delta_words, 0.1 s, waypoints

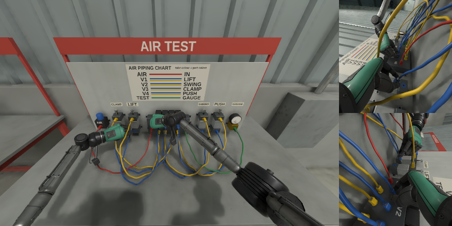R -69 438 534, 1 70 72, -100 1 0, 2, tips 20 34 124, 16 56 125, 7 45 63, -10 43 56, -22 42 51. L -232 460 491, 31 59 75, -88 47 -1, 2, tips 11 -33 125, 16 -57 126, 7 -45 63, -10 -43 56, -22 -42 51. Base. Head 0 30. Camera 1396, 0 54 84, 100 0 0

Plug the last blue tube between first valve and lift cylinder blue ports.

R right 2 down 3 away 11 tipaway 0 close 2t498529487i506471484m500500500r500500500l501499501 L right 10 down 26 away 10 tipnear 10 cw 1 close 2t505484495i502515495m500501501r500500500l501501501 B500500500 E501500
